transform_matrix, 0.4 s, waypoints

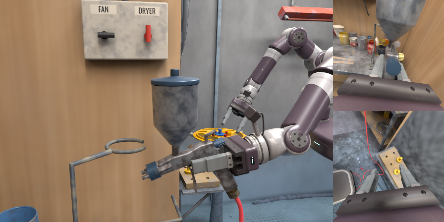R 459 -9 200, 46 50 -73, 88 -12 46, 60. L 619 562 260, 95 25 -17, 26 -97 1, 27. Base. Camera 627 1086 473, 10 -98 -19, -99 -10 0
right matrix: -0.141 0.877 0.460 0.459 0.857 -0.124 0.500 -0.009 0.495 0.465 -0.734 0.200; gripper: 0.060
left matrix: 0.162 0.255 0.953 0.619 0.055 -0.967 0.249 0.562 0.985 0.012 -0.170 0.260; gripper: 0.027
base: 0.000 0.000 0.000

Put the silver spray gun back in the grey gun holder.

right matrix: -0.141 0.877 0.459 0.459 0.857 -0.124 0.500 -0.010 0.495 0.464 -0.734 0.201
left matrix: 0.141 0.268 0.953 0.633 0.055 -0.963 0.263 0.567 0.989 0.016 -0.150 0.267; gripper: 0.000
